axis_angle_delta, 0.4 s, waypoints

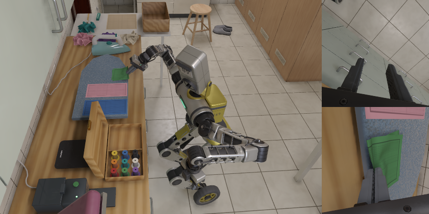R 352 -354 90, 69 -15 -71, 72 1 70, 2. L 248 468 64, 0 0 -100, -26 97 0, 40. Base. Camera 572 1003 1128, -22 -68 -70, -96 29 3

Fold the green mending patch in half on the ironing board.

right position: -0.4 0.0 -0.4; gripper: 0.0
left position: 0.0 0.0 0.0
base: 0.0 0.0 0.0
